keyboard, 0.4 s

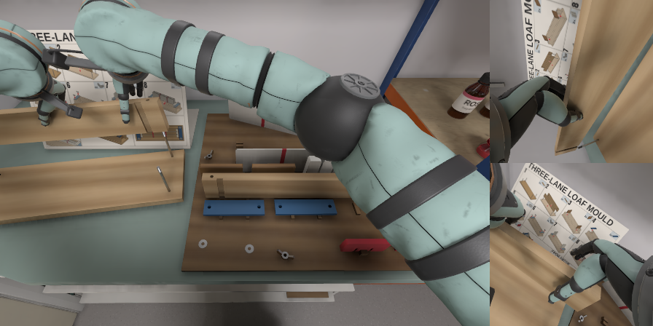R -236 270 388, -29 96 -4, -13 0 99, 80, tips 13 -7 104, 18 86 105, 3 85 105. L -404 288 368, -54 84 -8, 13 -1 -99, 14, tips 11 -25 104, 19 -50 105, 3 -52 106. Base. Head 0 40. Camera 466, 0 76 64, 100 0 0

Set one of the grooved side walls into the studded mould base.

R> f11 x1 L> x14
